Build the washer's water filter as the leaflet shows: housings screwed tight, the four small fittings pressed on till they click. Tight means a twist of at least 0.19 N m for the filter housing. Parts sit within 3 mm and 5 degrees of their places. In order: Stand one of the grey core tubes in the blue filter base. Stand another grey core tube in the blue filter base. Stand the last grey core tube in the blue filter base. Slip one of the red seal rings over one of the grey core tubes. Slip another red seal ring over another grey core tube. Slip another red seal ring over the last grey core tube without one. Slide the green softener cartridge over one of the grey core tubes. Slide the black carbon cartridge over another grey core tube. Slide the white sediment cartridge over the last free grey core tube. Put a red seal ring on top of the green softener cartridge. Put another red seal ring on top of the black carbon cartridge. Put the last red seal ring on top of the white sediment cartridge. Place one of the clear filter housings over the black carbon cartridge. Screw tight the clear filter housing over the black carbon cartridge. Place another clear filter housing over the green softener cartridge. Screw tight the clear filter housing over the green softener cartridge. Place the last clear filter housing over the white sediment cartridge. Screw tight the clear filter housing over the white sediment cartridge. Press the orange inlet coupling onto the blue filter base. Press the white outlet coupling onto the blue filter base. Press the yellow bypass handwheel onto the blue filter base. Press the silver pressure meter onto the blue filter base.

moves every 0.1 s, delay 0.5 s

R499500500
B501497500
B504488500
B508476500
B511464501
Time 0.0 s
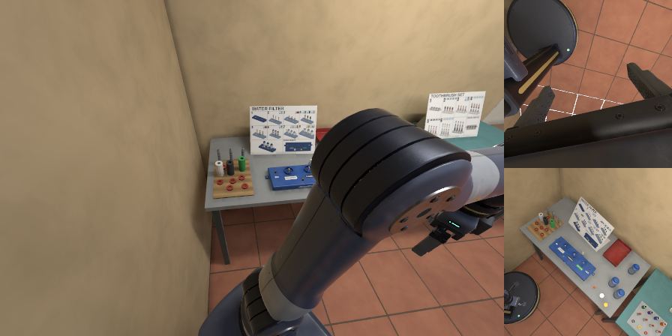C542 R607609305500600500578500562110e527530281

B514455501
R501500502 B517449500
B519443500
B519440501
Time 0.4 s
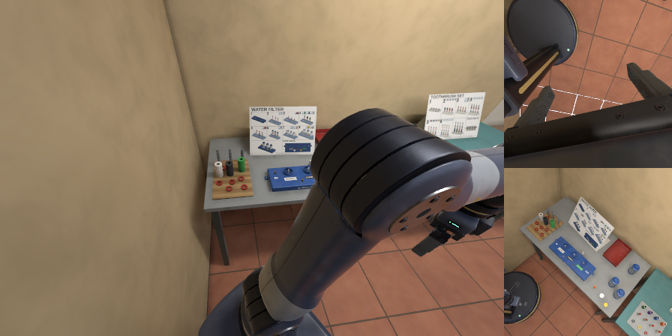C542 R607608305501600500578499562110e527530281

B519439501
B519443501
B518447501
B515454501
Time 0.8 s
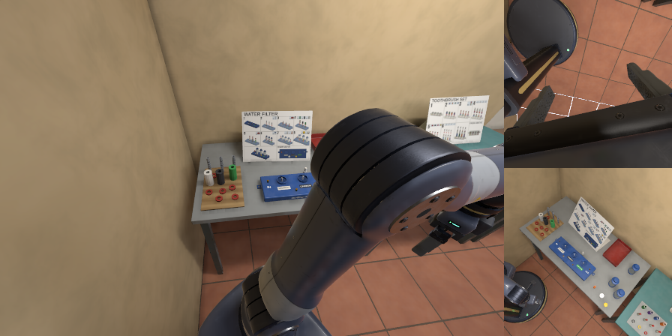C542 R607609305500600500578500562110e526530279

B511463501
B508473500
B505485500
hold
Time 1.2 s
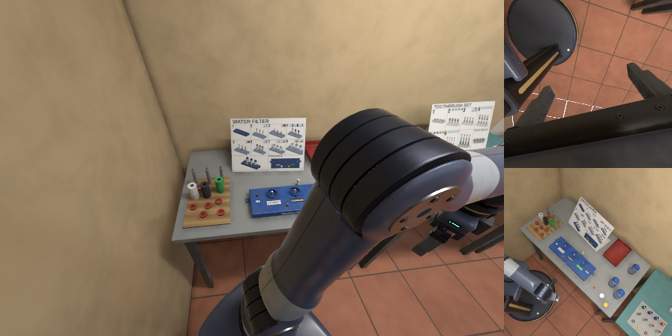C542 R607609305500600500578500562110e526530278

hold
hold
hold
hold
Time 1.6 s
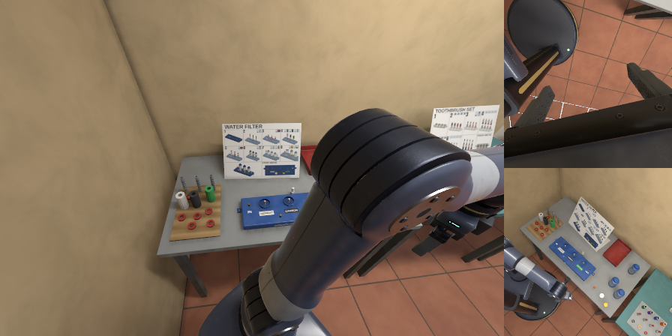C542 R606609304500600500578500562110e526530280

hold
R491495505500501500460
R482491512500502500460
R470491519500503500460
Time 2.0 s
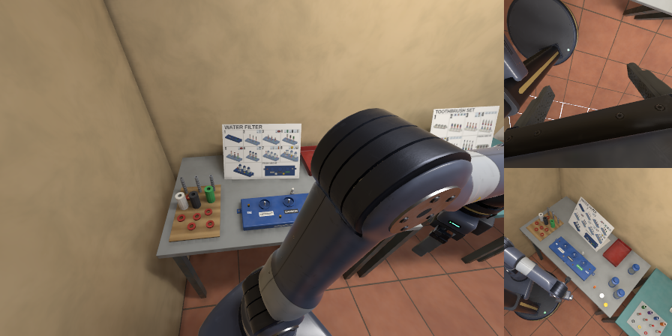C542 R607609305500600500578500562110e527530281

R460494525500504500460
R454497529500504500460
R454499530500504500460
R454501530500504501464
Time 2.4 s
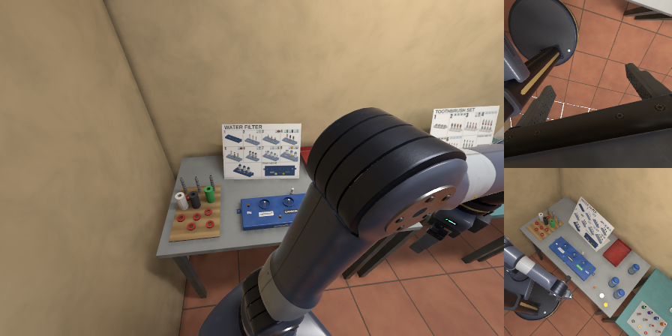C542 R604607306500600500579500561101e526530281

R454502529500504501500
R454503529500505500500
R454503530500505500500
R454504530501504501500
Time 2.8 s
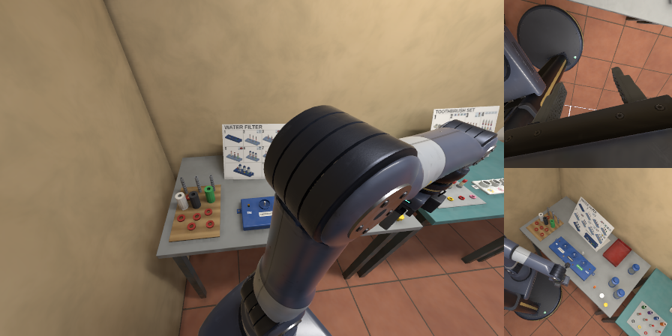C542 R587605318501600500582499557065e515529279

R454505530501504501500
R455506529500504501500
R455506530500504501500
R454507530501505501500
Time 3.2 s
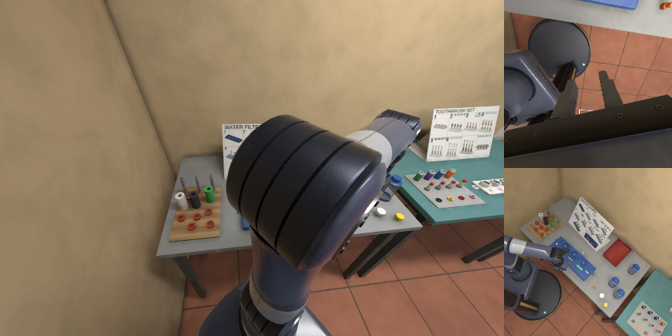C542 R567606331501600499586499551034e508528274

R455508530501505501500
R455508530500504500500
R454508531500504500500
R454509530501505501500
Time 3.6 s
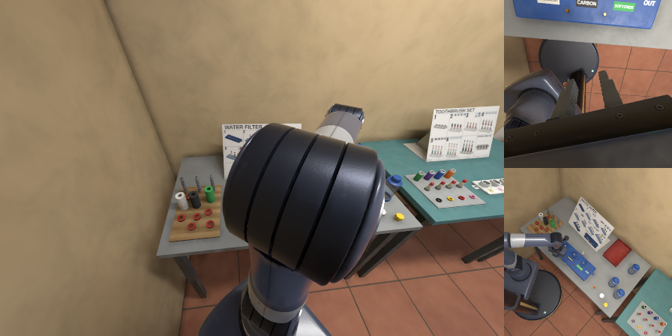C542 R547608344501600499589500546034e507528272

R455510530501505501500
R455510530500504501500
R455511530500504501500
R455512530501504501500
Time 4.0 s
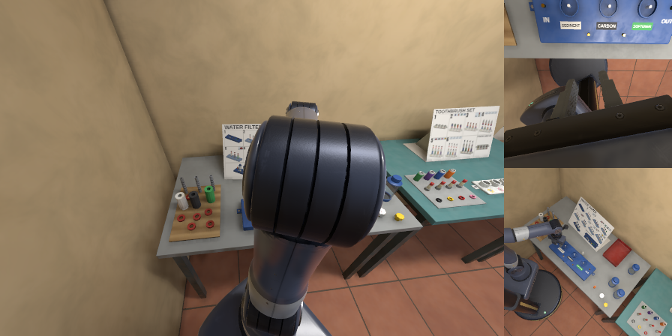C542 R527612357501600499592499540034e509528277

R456513530501504501500
R456514530500505500500
R456515530500505500500
R456516529501504501500
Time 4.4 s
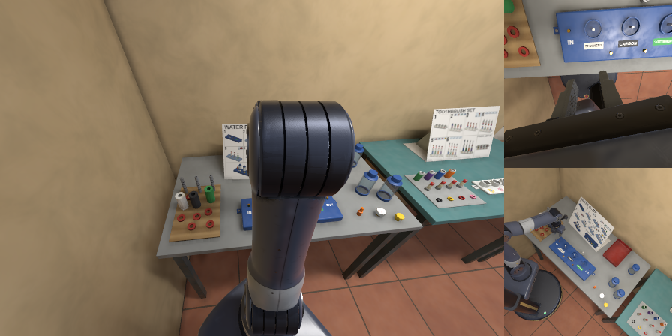C542 R507616370501600499594499533034e509529288

R457517529501504501500
R457520529500505501500
R458522528500505501500
R460525527501504500500
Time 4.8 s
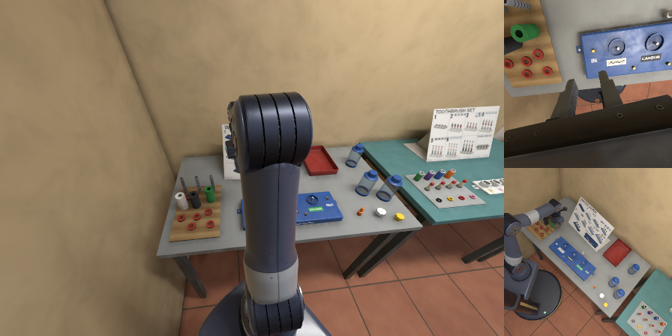C542 R488622382501600499596499527034e504533303

R462528525501504500500
R466532522501504501500
R473534518501504501500
R484530511500503501500
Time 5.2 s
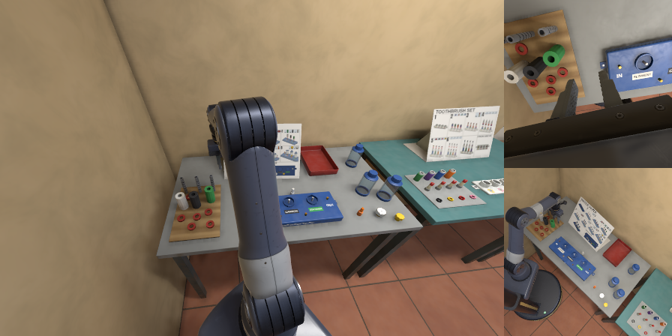C542 R469630395500600499598500520034e495540318

R493523505500502501500
R499512502
hold
hold
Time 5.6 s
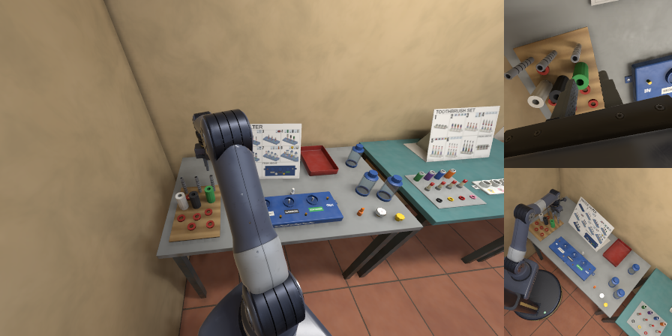C542 R453643405501600500599499514034e485552331

hold
hold
hold
R501499499
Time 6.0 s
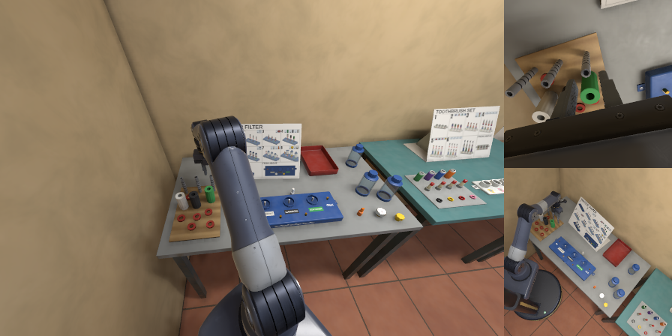C542 R450651408500600500599500511034e481558337

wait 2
R500504500
R499509501
R499512502501500500500
R499513502
R500518500
R500522500
R501520499
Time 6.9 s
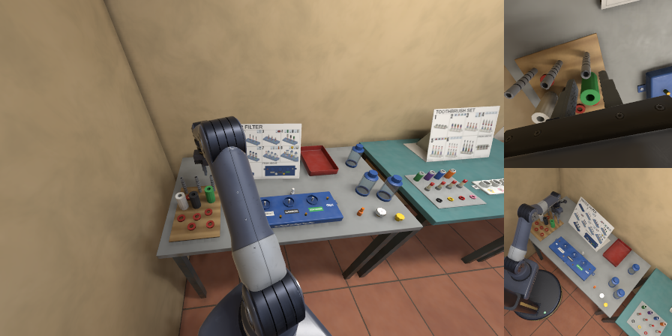C542 R449653408500600500599500511034e481559337

R501514500
R501508499
hold
hold
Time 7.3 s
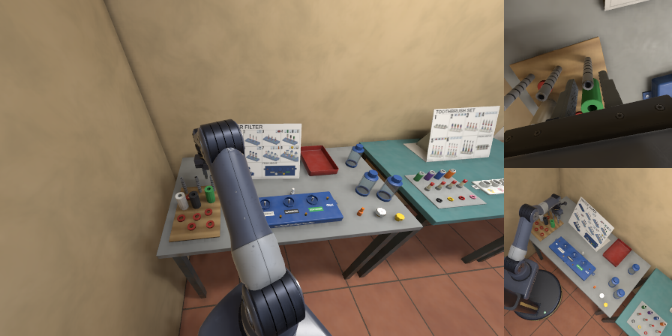C542 R449660409500600500599500511034e480562339

R501499499500500500466
hold
hold
hold
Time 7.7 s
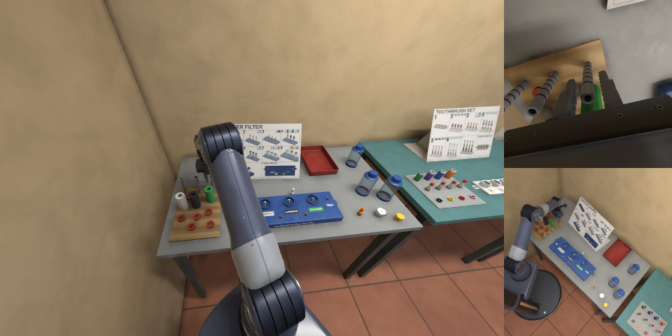C542 R449666409500600500599500511034e479565341

hold
hold
hold
hold
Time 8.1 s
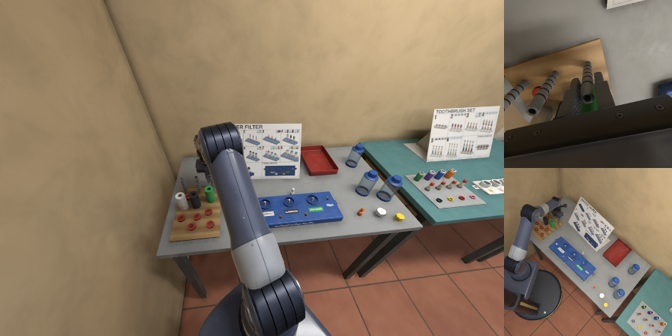C542 R449666409500600500599500511017e479564341

R500487500
R501476500
R505469499
R510468498
R524472495
R540478492
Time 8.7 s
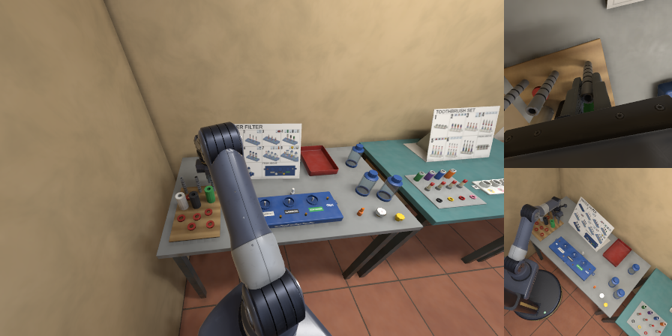C542 R449666408500600500599500511015e479564341

R550484491
R552488491
R553491490
R554492490
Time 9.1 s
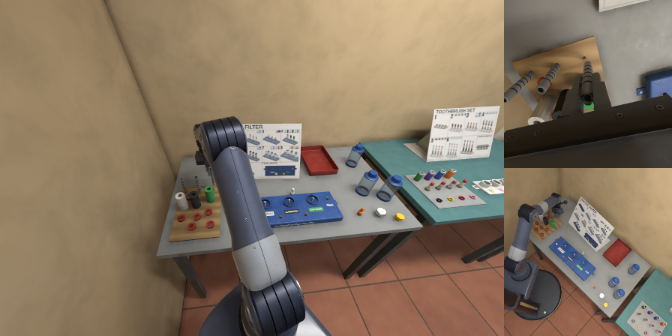C542 R452652408500600501599500511015e482559338

R554494490
R554496490
R555496490
R554497490
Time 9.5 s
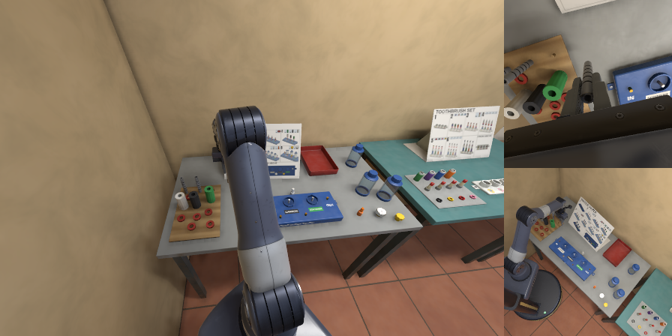C542 R474646404499600501599500511015e492550332

R554498490
R554498491
R554499490
R553500490
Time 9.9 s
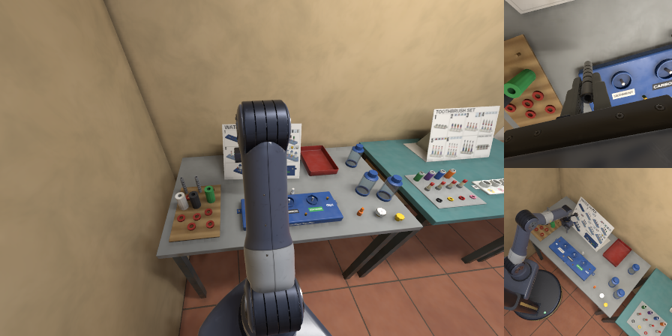C542 R497644400499600500599500511015e503544327

R554501490
R554502491
R553503491
R553503491
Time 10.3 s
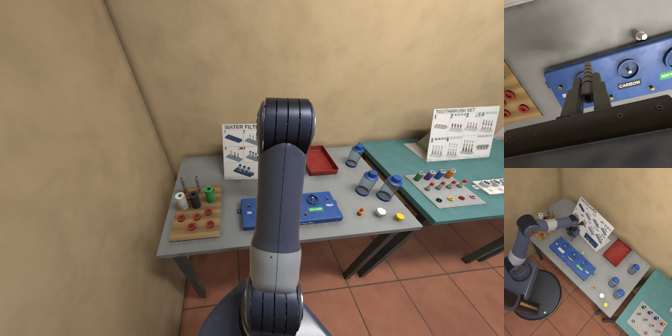C542 R521643396500600501599500511015e512542323

R551505491
R547507491
R535508493
R522508496
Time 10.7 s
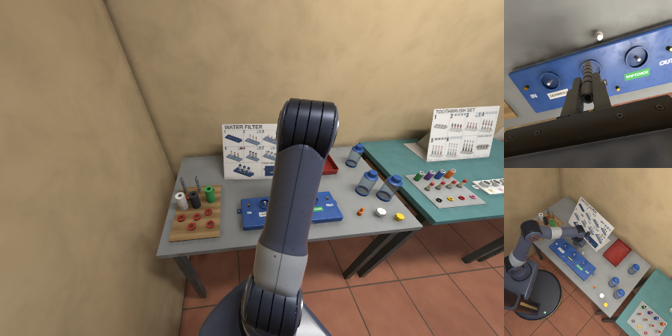C542 R545644392500600500599500511015e522542322

R510505498
R502501499
hold
hold
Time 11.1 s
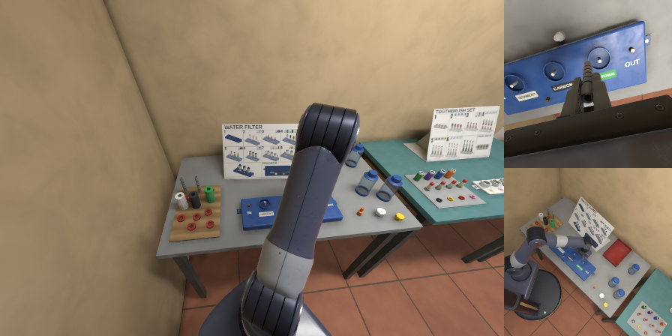C542 R566647388500600500599500511015e532545323

hold
hold
R498500500
hold
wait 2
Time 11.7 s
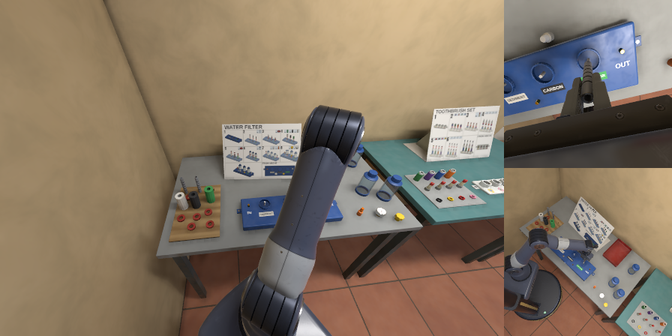C542 R570649387500600500599500511015e535547323

R500505498
R501510496
R501511496
R501509498
R500510499
R500511499
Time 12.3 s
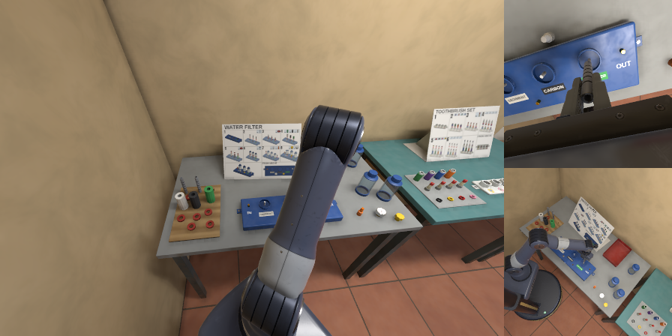C542 R570649387500600500599500511015e535547324

R500512499
R500512499
R499507500
hold
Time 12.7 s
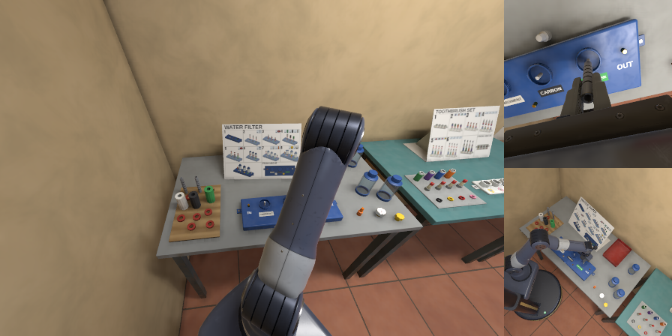C542 R571653386500600500599500511015e536548325

hold
R500499499
hold
hold
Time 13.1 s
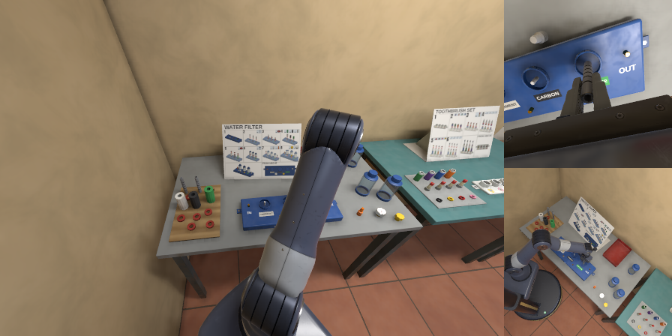C542 R571659386500600500599500511015e537550327

R500500500500500500514
R500500500500500500512
hold
R499499499
R499493499
R499483499
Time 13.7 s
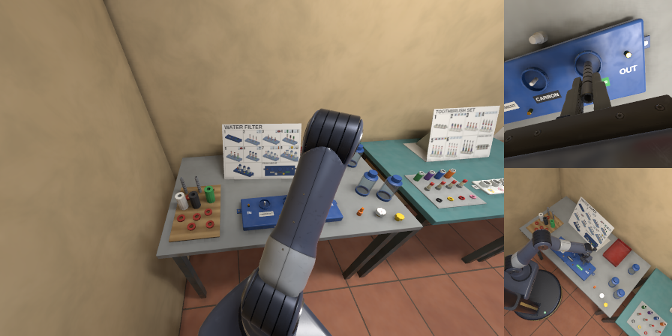C542 R571659386500600500599500511015e537550327

R499474500
R498468500
R489470501500500500507
R475479503
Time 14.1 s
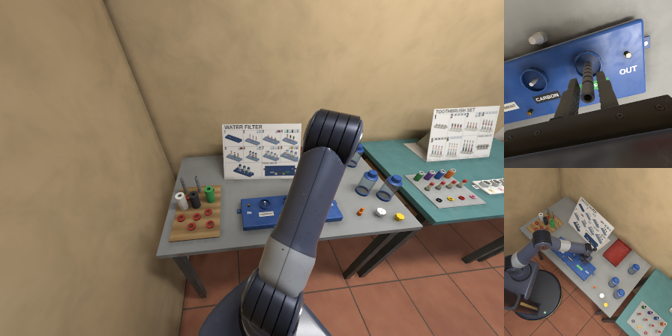C542 R571659386500600500599500511027e537550327

R462488505
R452491506
R448494506
R446496507
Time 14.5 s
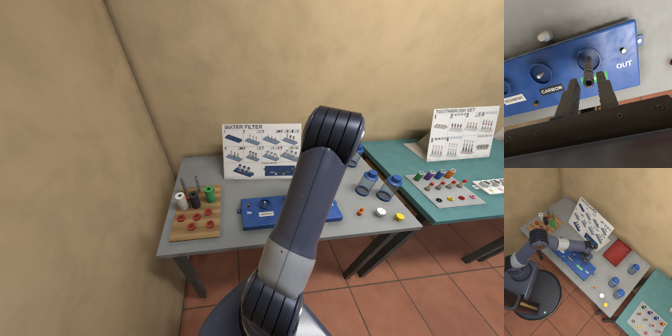C542 R570649386500600500599500511027e535546323

R447497507
R447498507
R448499507
R447499507
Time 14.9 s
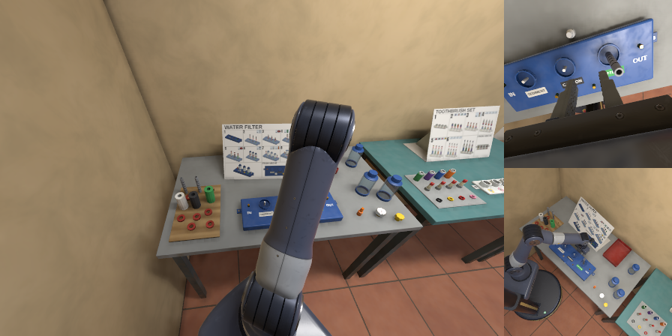C542 R555642389500600500599499511034e527542320

R447500507
R447500507
R447501507
R448502507
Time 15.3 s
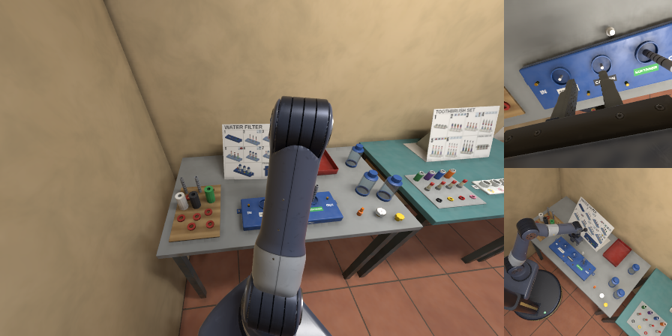C542 R532641392501600500599499511034e517540320

R447502507
R447502507
R448503507
R448504507
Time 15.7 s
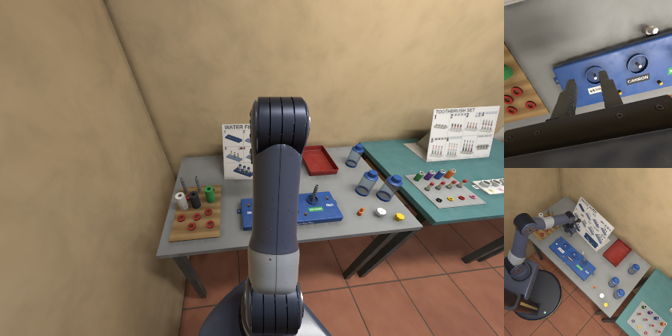C542 R508641396501600500599499511034e508541321

R447504507
R448505507500500500500
R449506507
R449506507
